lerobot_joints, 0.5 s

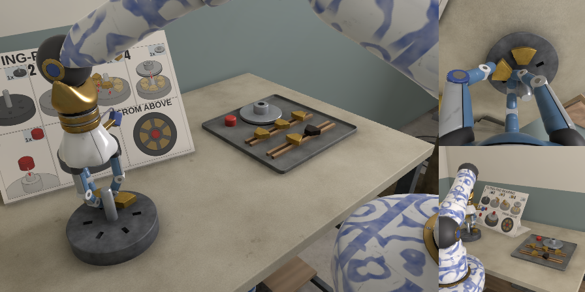R joints -19 56 25 68 -24 61 -139, 555 314 66, 0 0 -100, -100 -9 0, 18, tips 0 -39 146, 6 2 147, -5 2 147. Torso joints 510. Base. Camera 27 452 479, 67 -52 -53, -62 -78 -3
{"j1.pos": -19.1, "j2.pos": 56.4, "j3.pos": 24.9, "j4.pos": 68.1, "j5.pos": -23.8, "j6.pos": 60.7, "j7.pos": -139.2, "grip.pos": 13, "thumb_x.pos": 0.0, "thumb_y.pos": -39.3, "thumb_z.pos": 146.5, "index_x.pos": 5.7, "index_y.pos": 2.1, "index_z.pos": 146.5, "middle_x.pos": -4.9, "middle_y.pos": 2.1, "middle_z.pos": 146.9, "t1.pos": 510.3, "forward.pos": 0.0, "left.pos": 0.0, "turn_left.pos": 0.0}

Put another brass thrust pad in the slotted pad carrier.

{"j1.pos": -19.0, "j2.pos": 56.7, "j3.pos": 24.7, "j4.pos": 68.6, "j5.pos": -24.0, "j6.pos": 59.9, "j7.pos": -139.0, "grip.pos": 16, "thumb_x.pos": 0.0, "thumb_y.pos": -24.5, "thumb_z.pos": 142.6, "index_x.pos": -13.9, "index_y.pos": -7.5, "index_z.pos": 133.0, "middle_x.pos": 15.4, "middle_y.pos": -8.6, "middle_z.pos": 132.4, "t1.pos": 510.4, "forward.pos": 0.0, "left.pos": 0.0, "turn_left.pos": 0.0}
